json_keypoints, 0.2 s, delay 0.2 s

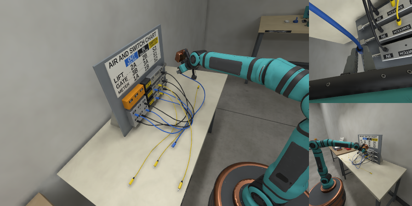R 621 -489 228, 61 -44 -66, 58 81 -1, 14. Camera 409 413 756, 34 -68 -65, -93 -34 -13
{"arm": {"points": [548.0, -435.3, 306.8, 611.7, -502.1, 228.3, 631.2, -474.9, 228.0]}}

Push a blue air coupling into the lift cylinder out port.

{"arm": {"points": [595.3, -357.6, 313.1, 680.5, -390.2, 234.4, 685.6, -370.4, 234.4]}}
